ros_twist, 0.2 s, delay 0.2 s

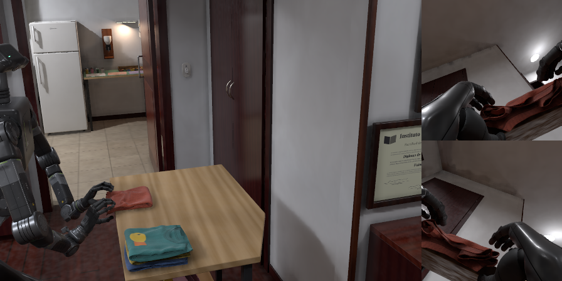R 365 -52 5, 91 40 -8, 9 1 100, 57, tips 15 11 124, 21 82 125, 4 83 125, -13 85 122, -27 82 111. L 367 89 5, 93 -35 -8, -9 0 -100, 53, tips 15 -13 124, 21 -81 125, 4 -82 125, -13 -85 122, -27 -82 111. Base. Camera 376 -1821 834, 23 93 -30, 97 -25 -3

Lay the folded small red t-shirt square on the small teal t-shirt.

right_twist: {linear: {x: 0.002, y: 0.000, z: 0.009}, angular: {x: 0.00, y: 0.00, z: 0.00}}
right_gripper: {position: 0.043}
right_thumb: {thumb_x: 0.000, thumb_y: 0.016, thumb_z: 0.000}
right_index: {index_x: 0.000, index_y: -0.016, index_z: 0.000}
right_middle: {middle_x: 0.000, middle_y: -0.016, middle_z: 0.000}
right_ring: {ring_x: 0.000, ring_y: -0.017, ring_z: 0.000}
right_little: {little_x: 0.000, little_y: 0.000, little_z: 0.000}
left_twist: {linear: {x: -0.003, y: -0.003, z: 0.006}, angular: {x: 0.00, y: 0.00, z: 0.00}}
left_gripper: {position: 0.041}
left_thumb: {thumb_x: 0.000, thumb_y: -0.007, thumb_z: 0.000}
left_index: {index_x: 0.000, index_y: 0.015, index_z: 0.000}
left_middle: {middle_x: 0.000, middle_y: 0.007, middle_z: 0.000}
left_ring: {ring_x: 0.000, ring_y: 0.017, ring_z: 0.000}
left_little: {little_x: -0.002, little_y: -0.024, little_z: -0.002}
cmd_vel: {linear: {x: 0.000, y: 0.000}, angular: {z: 0.00}}
